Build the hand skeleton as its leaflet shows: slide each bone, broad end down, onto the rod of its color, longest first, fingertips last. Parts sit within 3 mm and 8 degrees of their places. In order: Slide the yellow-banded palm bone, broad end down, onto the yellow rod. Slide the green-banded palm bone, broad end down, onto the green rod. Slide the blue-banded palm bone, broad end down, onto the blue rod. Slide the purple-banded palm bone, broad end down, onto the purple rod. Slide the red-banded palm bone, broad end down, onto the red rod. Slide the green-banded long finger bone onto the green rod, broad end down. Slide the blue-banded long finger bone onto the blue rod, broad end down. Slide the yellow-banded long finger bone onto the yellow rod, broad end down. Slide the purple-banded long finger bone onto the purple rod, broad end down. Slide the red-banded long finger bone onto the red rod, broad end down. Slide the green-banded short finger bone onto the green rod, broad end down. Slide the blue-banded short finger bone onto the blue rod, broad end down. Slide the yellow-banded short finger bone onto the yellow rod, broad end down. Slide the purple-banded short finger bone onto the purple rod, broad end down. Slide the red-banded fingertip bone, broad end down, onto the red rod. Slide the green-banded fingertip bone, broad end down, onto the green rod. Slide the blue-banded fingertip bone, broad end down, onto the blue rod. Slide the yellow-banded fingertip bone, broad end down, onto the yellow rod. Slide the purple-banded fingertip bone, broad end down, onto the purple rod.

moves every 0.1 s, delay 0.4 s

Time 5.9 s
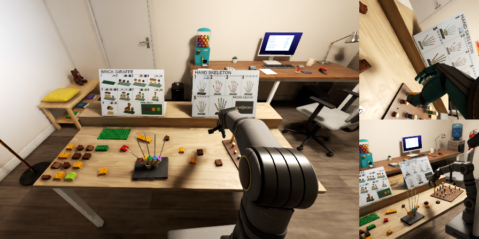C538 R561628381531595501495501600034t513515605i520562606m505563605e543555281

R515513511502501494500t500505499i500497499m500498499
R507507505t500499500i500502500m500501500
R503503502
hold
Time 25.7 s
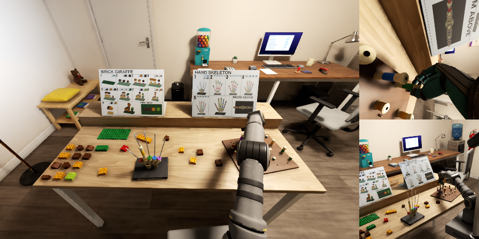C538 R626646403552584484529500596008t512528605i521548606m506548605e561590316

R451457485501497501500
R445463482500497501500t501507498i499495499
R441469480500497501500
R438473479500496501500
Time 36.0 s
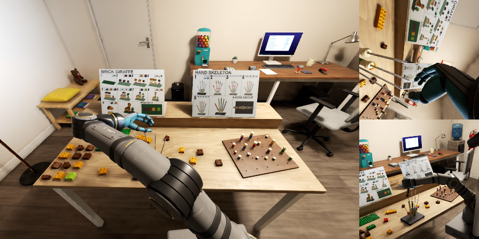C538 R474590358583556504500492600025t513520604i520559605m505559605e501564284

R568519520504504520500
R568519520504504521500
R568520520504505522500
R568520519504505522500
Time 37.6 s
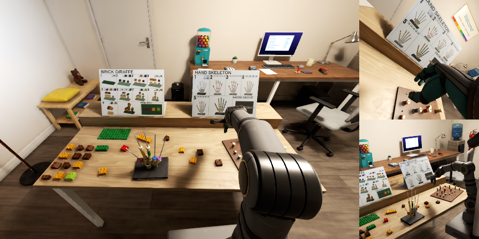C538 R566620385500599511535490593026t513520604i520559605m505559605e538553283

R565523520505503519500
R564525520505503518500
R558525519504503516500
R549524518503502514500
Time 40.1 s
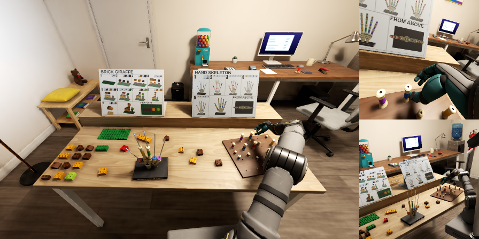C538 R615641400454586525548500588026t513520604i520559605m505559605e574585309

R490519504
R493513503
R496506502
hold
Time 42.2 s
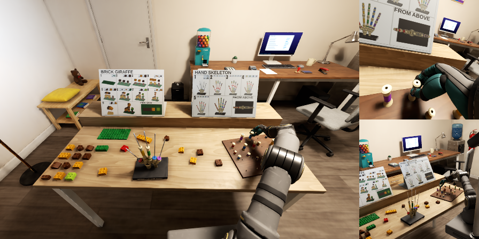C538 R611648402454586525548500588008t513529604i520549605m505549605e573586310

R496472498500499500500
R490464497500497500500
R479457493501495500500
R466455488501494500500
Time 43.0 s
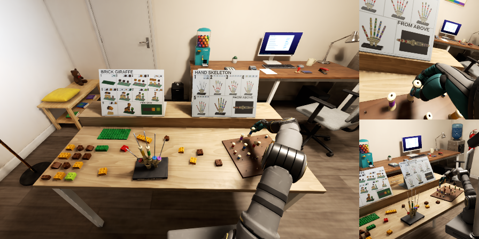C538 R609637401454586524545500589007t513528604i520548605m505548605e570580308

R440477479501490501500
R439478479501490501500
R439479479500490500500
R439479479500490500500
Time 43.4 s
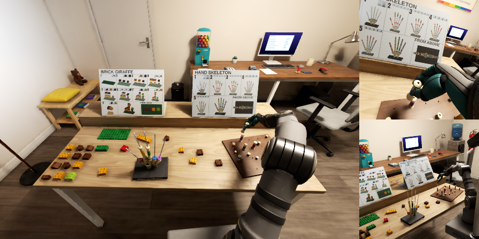C538 R589622394452585520537498593007t513529604i520548605m505548605e558563297

R440479479500490500500
R440478479501490501500
R439478479501489501500
R440478479500489501500
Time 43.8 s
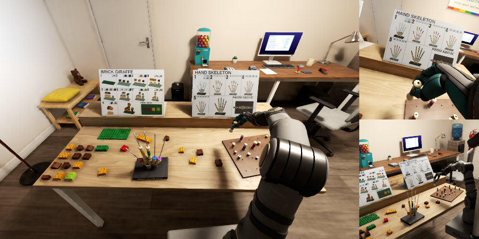C538 R571616388450585517527497596007t513529604i520548605m505548605e552557289

R439478479500489501500
R440478479500490500500
R440478479501490500500
R440479479501491500500
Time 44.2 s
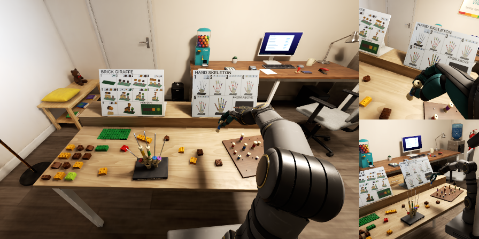C538 R550608381448585512516496599007t513529604i520548605m505548605e544552279

R440479479501491501500
R440478479501491501500
R440478479500491501500
R440478479500491501500
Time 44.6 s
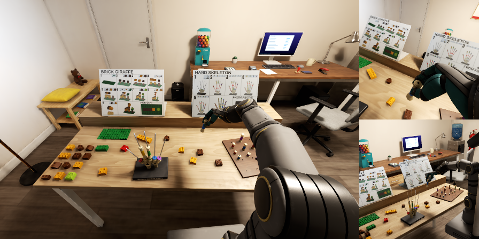C538 R529601374447585506504496600007t513529604i520548605m505548605e539550270

R441479480500492501500
R443480480501492500500
R449483483501493500500
R457487485
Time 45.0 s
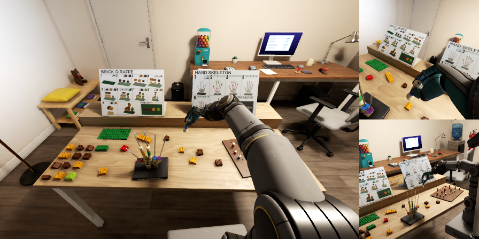C538 R508594367446584501494494600007t513529604i520548605m505548605e536550262

R470492490500497501500
R480496493500498501500
hold
R496500499
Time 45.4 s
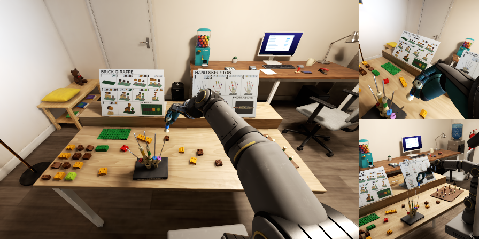C538 R486586359447585496483494598007t513529604i520548605m505548605e534550259

hold
hold
hold
hold
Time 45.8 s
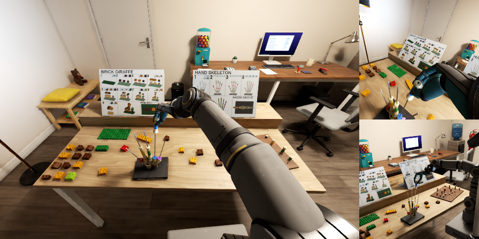C538 R479585357446584495481493598007t513529604i520548605m505548605e534550258

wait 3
R502500501
hold
hold
R501499501
hold
hold
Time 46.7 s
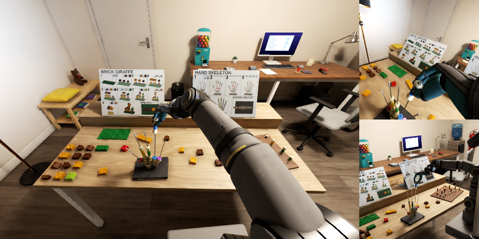C538 R479585357446584495481493598007t513529604i520548605m505548605e534550258

R499502501500500497500
R498505500500500495500
R497508500500500495500
R498510500
R498514500
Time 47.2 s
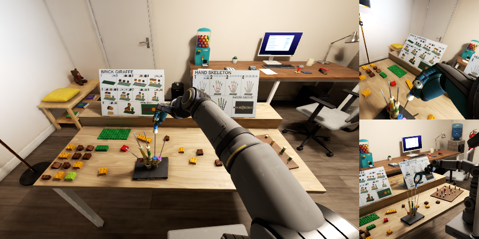C538 R480585357446584495481494598007t513529604i520548605m505548605e534550259

R499519501
R498524501499499504500
R499527501498499508500
R499528501497499515500
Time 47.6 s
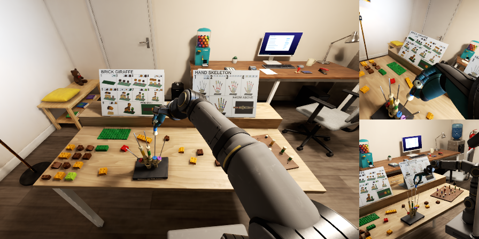C538 R479588357450587495481495598007t513529604i520548605m505548605e534550259

R500529501496499519500
R500530501495499522500
R500530501495499522500
R500530502495499523500
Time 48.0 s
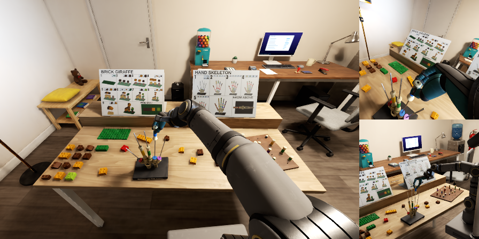C538 R478597357444582493480495598007t513529604i520548605m505548605e534550261

R499530502495499522500
R499533502497500518500
R498536501498500512500
R496539500
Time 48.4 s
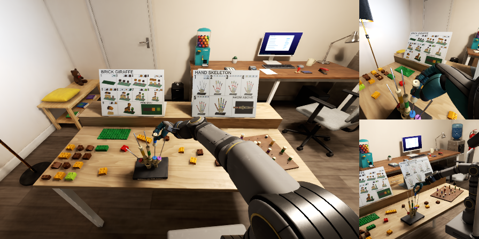C538 R477607356425565488480495598007t513528604i520549606m505548605e536550266

R495539500
R496531500
R498521500
R499510500
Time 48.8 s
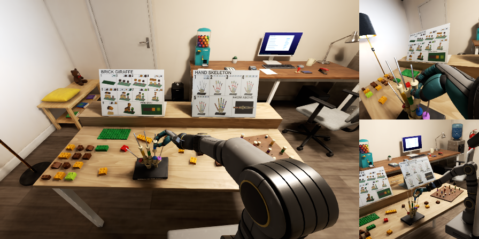C538 R476618357415551486481494598008t513528604i520549606m505548605e536551277

hold
hold
hold
Rt500503500i500498500m500499500
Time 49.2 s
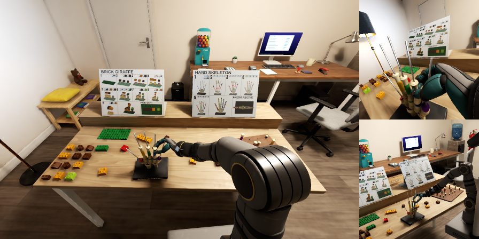C538 R474627357415551486481494598008t513528604i520549606m505548605e535553283

Rt500499500i500499500m500499500
Ri500501500m500501500
Rt500499500i500502500m500502500
Rt500498500i500503500m500503500
Rt500497500i500503500m500503500
Rt500495500i500506500m500507500
Rt500497500i500505499m500505500
Rt500499500i500503499
hold
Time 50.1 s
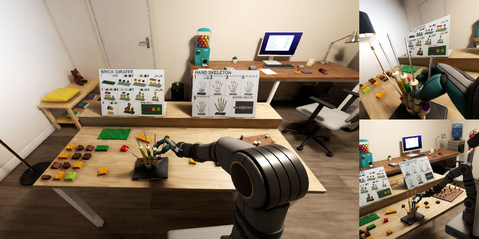C538 R474627357415551486481494598014t512525605i520552606m505551605e535553284

R505499502
R514497503
R526496506t500498500i500502500m500503500
R539496510500501499500
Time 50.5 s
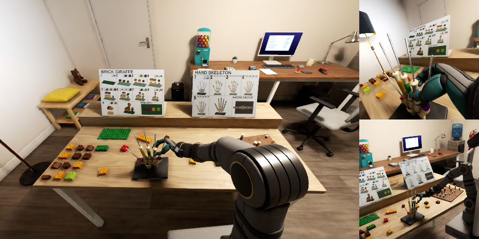C538 R474627357415551486481494598021t512522605i520556605m505556605e535553284

R551499515500503497500i500502500
R561501519499504494500
R566503522499505493500
R568505523499505492500
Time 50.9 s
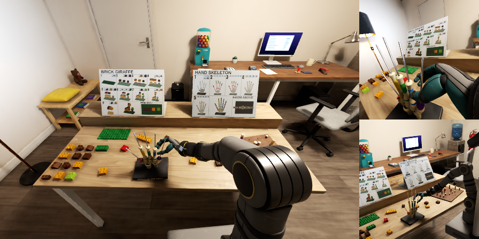C538 R479627358415551486481494598022t512522605i520557605m505557605e536553283

R568506524499505492500
R568506524499506492500
R568507524499506491500
R567507524500506491500
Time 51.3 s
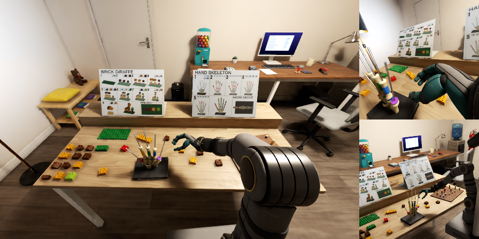C538 R500627364418556490485496599025t512521605i520558605m505559605e539553283

R567507524500506491500
R567506525500507491500
R567506524499507490500
R567506524499507490500
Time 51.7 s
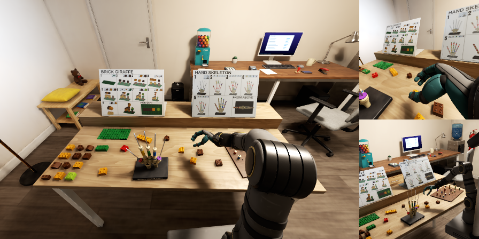C538 R526630373424565495492499600025t512521605i520558605m505559605e545556290

R567507524499507490500
R567507524500507491500
R566507524500506491500
R567507524500506491500
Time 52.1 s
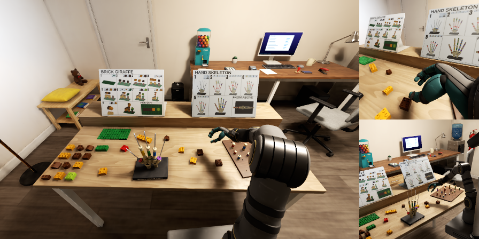C538 R549632381431573500500500600025t512521605i520558605m505559605e550560296

R566508525500506492500
R566509525500506492500
R560509523500505493500
R553510520500505494500
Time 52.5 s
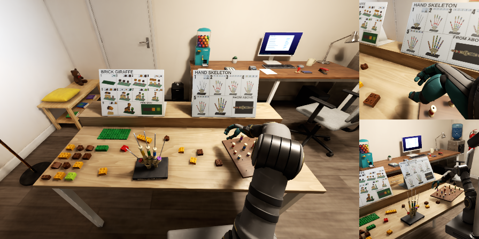C538 R573635389439579504507501600025t512521605i520558605m505559605e558568304

R539511516
R524511512501503497500
R512509507
hold
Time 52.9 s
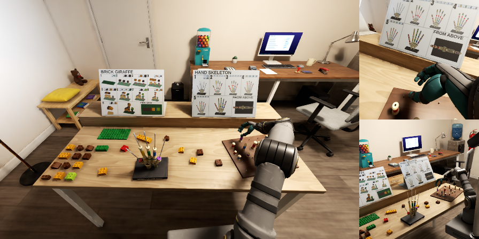C538 R594638396447584506512501599025t512521605i520558605m505559605e567582311

hold
R500500501
hold
hold
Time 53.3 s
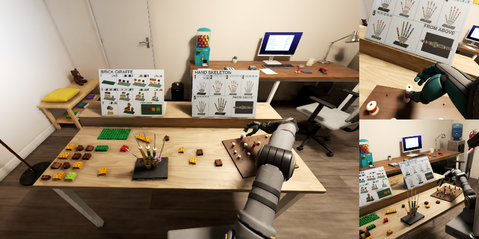C538 R601642399449586508515500599025t512521605i520558605m505559605e571589313

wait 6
R499499499
hold
hold
hold
hold
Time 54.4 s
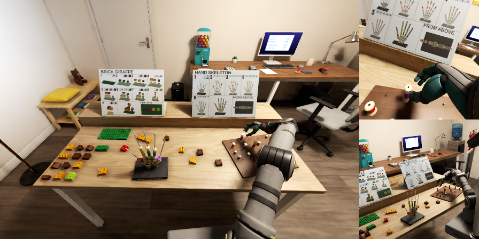C538 R601642399449586508515500599025t512521605i520558605m505559605e571589313

R496508500
R492515501
R489521501
R490519501
R493513501
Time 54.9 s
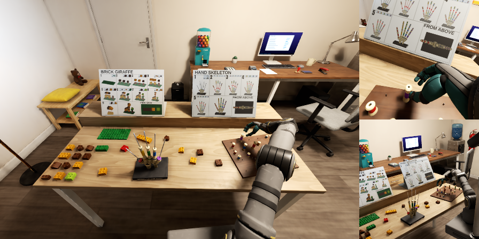C538 R601642399449586508515500599025t512521605i520558605m505559605e571588313

hold
hold
Rt500504500i500498500m500497500
Rt500506500i500496500m500495500
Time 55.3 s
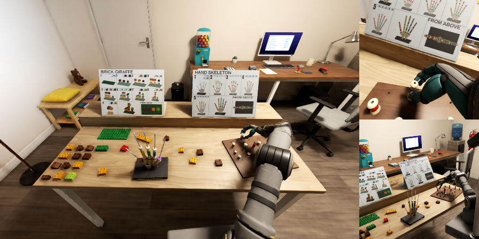C538 R597649399449586508515500599025t512521605i520558605m505559605e570588314

Rm500495500
Rt500505500i500496500m500495500
Rt500504500i500496500m500495500
Rt500504500i500496500m500495500
Rt500505500i500496500m500495500
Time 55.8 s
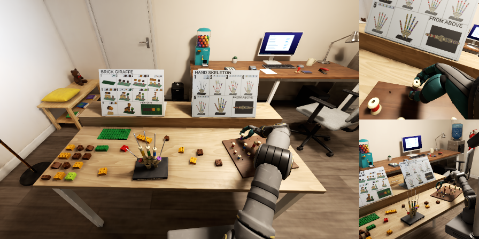C538 R597649400449586508515500599019t512524605i520556605m505556605e569588314

Rt500501500i500496500m500494500
Rt500502499i499500500m500499499
Rt501506498i499499499m500498498
Rt501508497
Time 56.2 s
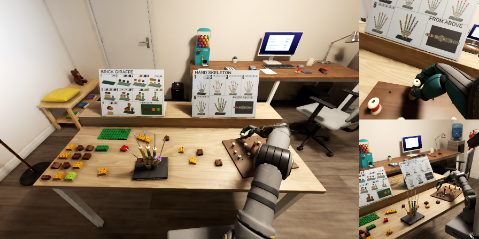C538 R597649400449586508515500599010t513529605i520552605m505550606e569588314

Rt501507498i500498499m500497499
hold
Rt500505499i500497500
hold
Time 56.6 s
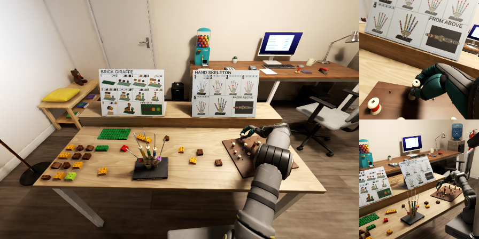C538 R597649400449586508515500599008t513529605i520551605m505549605e569588314

hold
R500493500
R498485499
R490475496500498501500
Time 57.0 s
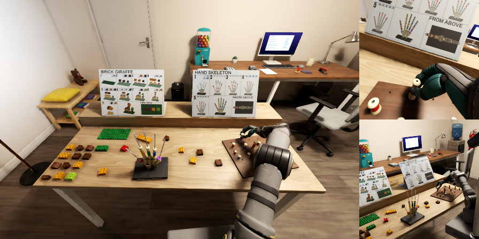C538 R597649400449586508515500599008t513530604i520551605m505549606e569588314

R479469491500497501500
R464466485501495502500e476462486
R452466480501494502500
R445468476502493503500
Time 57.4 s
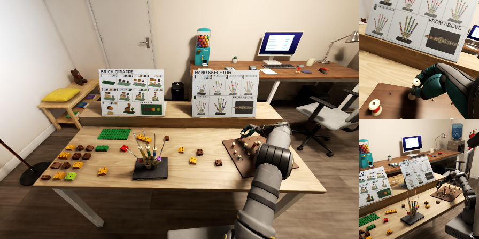C538 R597646399449586508515500599007t513530605i520551606m505549606e569587313

R442470475501492503500
R441472475501491503500
R440473475501490503500
R440473475502490504500
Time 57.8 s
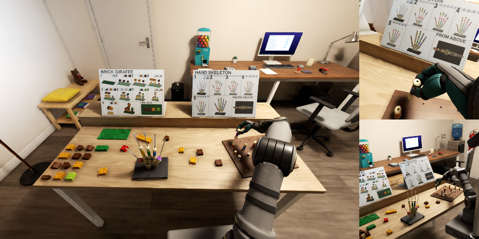C538 R582634394447584506509498600007t513530605i520551606m505549606e560572307

R440473475502490504500
R440473475502491504500
R440473476501490504500
R441473476501490504500
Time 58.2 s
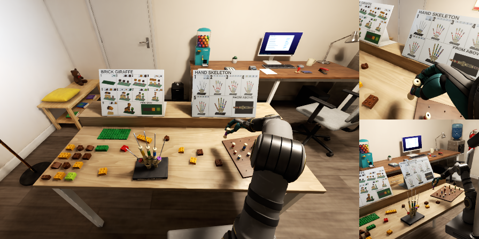C538 R564626386444583503500497600007t513530605i520551606m505549606e553563299

R441473476501490504500
R441473475502491503500
R441473475502491503500
R441473475502491503500
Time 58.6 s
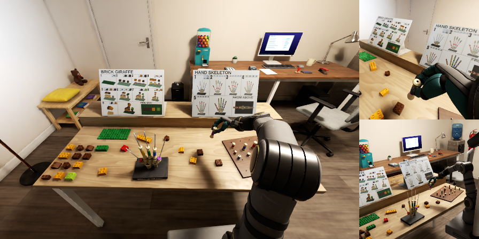C538 R541615377440580498488493599007t513530605i520551606m505549606e545554285

R441474476502491504500
R442474476501492504500
R444475477501493503500
R450478479501494503500
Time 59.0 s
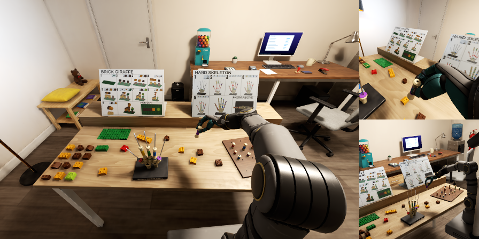C538 R523607369438578494479491597007t513530605i520551606m505549606e541551277

R457483482501495502500
R468489487501496502500
R479494492
hold
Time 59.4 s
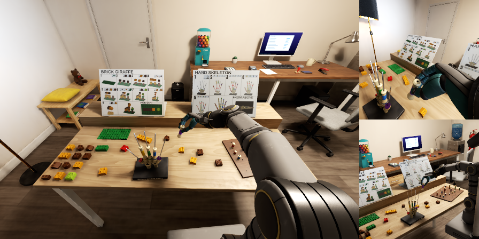C538 R503598361436576490471488595007t513530605i520551606m505549606e538550267

R497499499
hold
R500500501
R500500501
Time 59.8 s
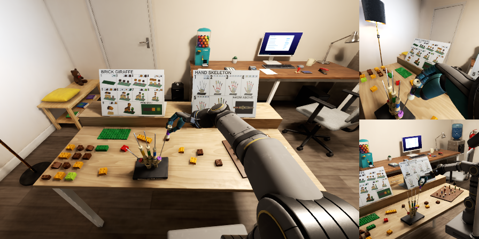C538 R492595357435575488467486593007t513530605i520551606m505549606e537550263

hold
Ri499497499
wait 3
Rt500504499m500498499
R501500501i500498499
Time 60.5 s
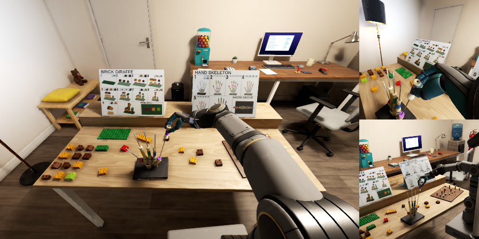C538 R491595357435575488467486593007t513530605i520551606m505549606e537550262

hold
hold
R501503501501500500500
R501506500502500501500
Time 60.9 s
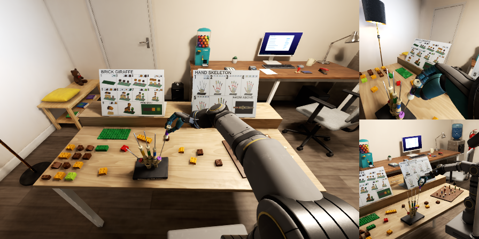C538 R491595357435575488467486593007t513530605i520551605m505549606e537550262

R500509500
R499510500
R497514500
R495519501
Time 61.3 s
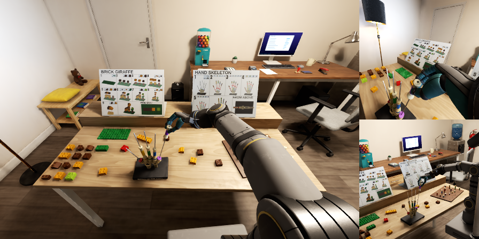C538 R491595357435575488467486593007t513530605i520551605m506549606e537550263

R492528500
R490535500
R489539500
R489541501
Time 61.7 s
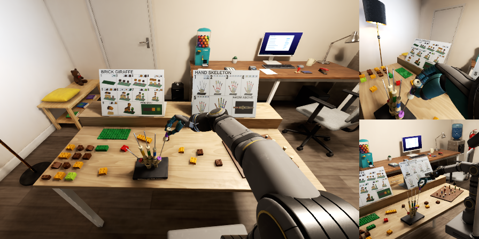C538 R491599357434575489467484593007t513530605i520551605m506549606e537550263

R489541501
R489541500
R490538500
R491534500
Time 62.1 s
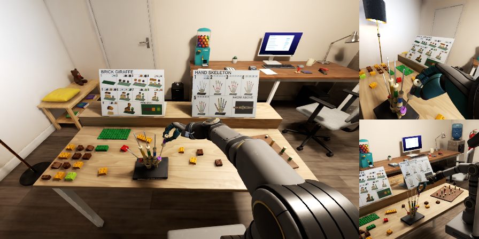C538 R487611357434574489467484593007t513530605i520551605m506549605e537550268

R493525500
R496516501
R498507501
hold
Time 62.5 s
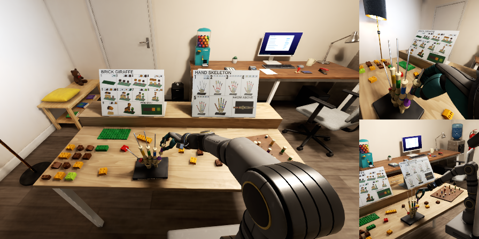C538 R484623357434575489467484593007t513529605i520551605m506549605e536551274

hold
hold
Rt500502500i500499500m500499500
Rt500501500i500500501m500499500
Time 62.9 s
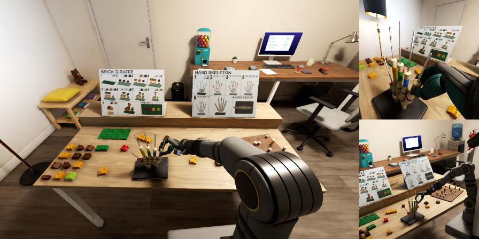C538 R482630357434575489467484593007t513529605i520551605m506549605e535552279

Rt500499500i500501500m500501500
Rt500498500i500502500m500502500
Rt500498500i500503500m500503500
Rt500497500i500503500m500504500
R501500500t500495500i500504500m500506500
Ri500502500
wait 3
